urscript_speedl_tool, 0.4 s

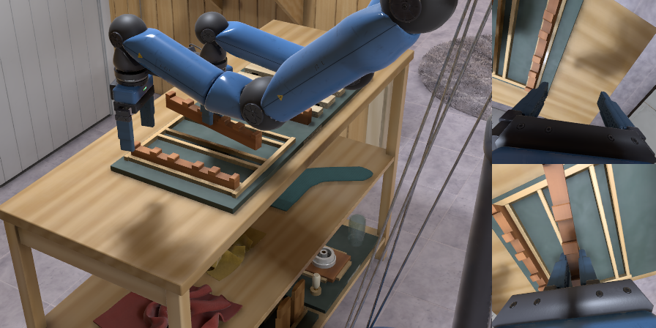R -86 894 1595, -3 100 3, 65 0 76, 21. L -233 822 1399, 0 100 0, -30 0 -96, 94. Base. Camera 999, 0 54 84, 100 1 0

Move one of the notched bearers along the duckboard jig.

speedl(in_tool([-0.006, -0.021, 0.051, 0.02, 0.01, -0.34]), a=5) # right
rq_move(255) # right
speedl(in_tool([0.000, 0.000, 0.000, 0.00, 0.00, 0.00]), a=5) # left
rq_move(0) # left
set_base([0.000, 0.000, 0.000])
